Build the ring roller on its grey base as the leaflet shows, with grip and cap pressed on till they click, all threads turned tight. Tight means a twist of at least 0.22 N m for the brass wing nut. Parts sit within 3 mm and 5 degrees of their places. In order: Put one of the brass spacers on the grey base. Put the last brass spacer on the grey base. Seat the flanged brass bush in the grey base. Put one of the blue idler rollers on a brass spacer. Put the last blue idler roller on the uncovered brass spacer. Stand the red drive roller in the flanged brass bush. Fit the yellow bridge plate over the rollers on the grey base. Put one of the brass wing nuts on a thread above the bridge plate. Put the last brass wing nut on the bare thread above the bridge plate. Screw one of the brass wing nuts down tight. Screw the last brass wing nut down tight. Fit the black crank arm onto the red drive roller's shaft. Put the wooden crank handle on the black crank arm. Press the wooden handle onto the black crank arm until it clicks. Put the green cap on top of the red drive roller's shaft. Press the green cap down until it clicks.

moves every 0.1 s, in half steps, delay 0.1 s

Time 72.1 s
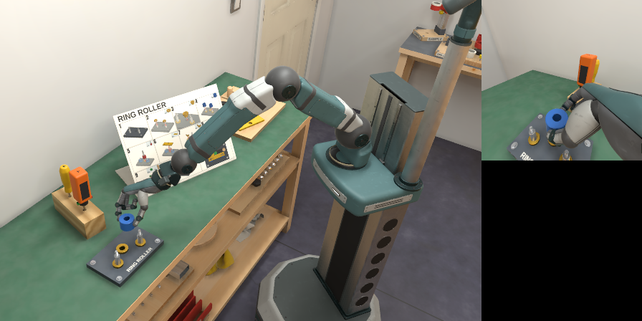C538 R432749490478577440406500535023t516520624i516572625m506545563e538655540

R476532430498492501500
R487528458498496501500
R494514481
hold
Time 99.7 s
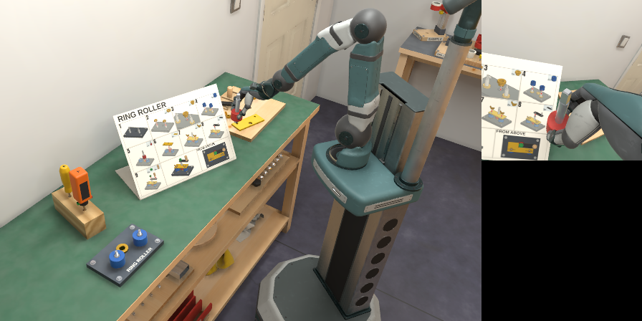C538 R509729616455587480463502593037t515519624i521571625m504572625e596621567

R419496379498462501500
R416504380498464501500
R416508380498466501500
R418512381498466501500
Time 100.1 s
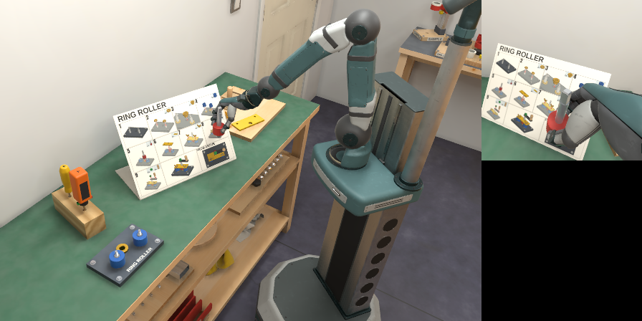C538 R493730591462587468440503580037t515519624i521571625m504572625e592622567

R420514381498468501500
R419518379499470503500
R421520378499472503500
R422520380498474501500
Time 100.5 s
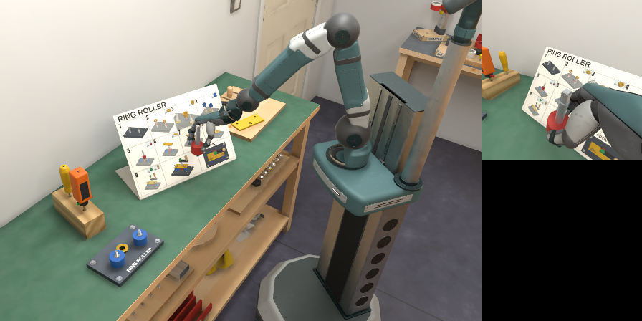C538 R476734566470587461423502564037t515519624i521571625m504572625e578625566

R424522381498476501500
R425524383498476501500
R423526384499478503500
R422526386499480503500
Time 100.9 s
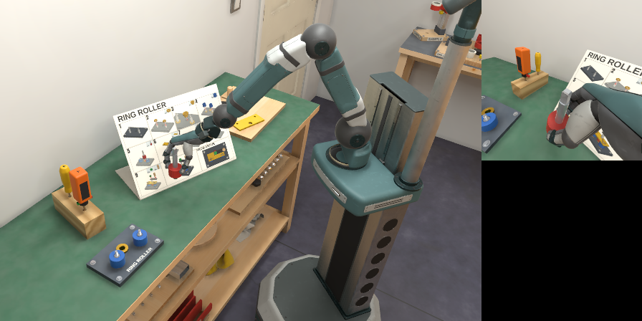C538 R460739542478587456413503549037t515520624i521571625m504572625e562631560

R420528387498482501500
R420530387498484501500
R422532388500484500500
R426532387501484502500
